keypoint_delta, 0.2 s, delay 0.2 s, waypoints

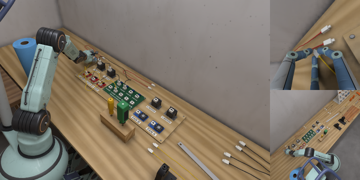R -294 801 1211, 26 54 80, -17 84 -51, 17, tips 0 -16 147, 15 7 146, -15 7 146. Base. Camera 1679, 3 69 73, 100 -4 0

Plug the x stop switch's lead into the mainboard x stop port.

R499504500501504497503496502t500505500i499501500m501501500 B500500500
